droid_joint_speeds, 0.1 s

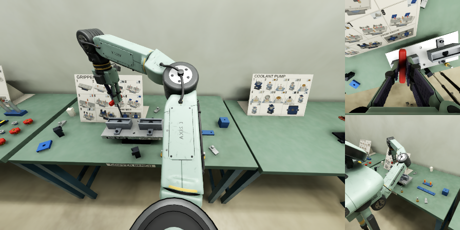R joints 8 118 -87 72 -65 101 84, 716 297 225, 1 0 -100, -31 -95 0, 15. Torso joints 621. Base. Head 1 41. Camera 240 2 539, 76 2 -65, 2 -100 0

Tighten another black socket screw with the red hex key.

[0.01, 0.00, 0.00, -0.01, 0.01, -0.01, 2.03, 1.00, -0.005, 0.000, 0.000, 0.00, 0.00, 0.00]
